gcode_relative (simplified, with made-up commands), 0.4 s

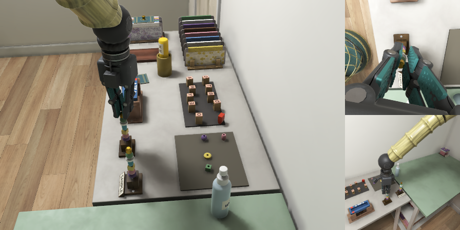R 741 -234 138, 0 1 -100, 50 -87 -1, 12. Base. Camera 331 -836 691, 54 56 -63, 70 -71 -2

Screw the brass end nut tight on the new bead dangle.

G91 G1 X0.1 Y-8.6 Z-0.2 A-0.2 B0.5 C-46.6 S0.3
